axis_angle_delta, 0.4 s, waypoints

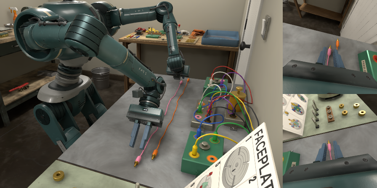R 451 -314 53, 1 -78 -62, -100 -1 0, 22. L 453 305 52, -1 79 -61, 100 1 0, 22. Base. Camera 657 -809 484, -33 84 -44, 93 36 0

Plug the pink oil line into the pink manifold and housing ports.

right position: 0.8 -0.8 -4.0
left position: 0.4 1.2 -3.9; rotation: -0.10 -0.09 -0.99 0.5
base: 0.0 0.0 0.0
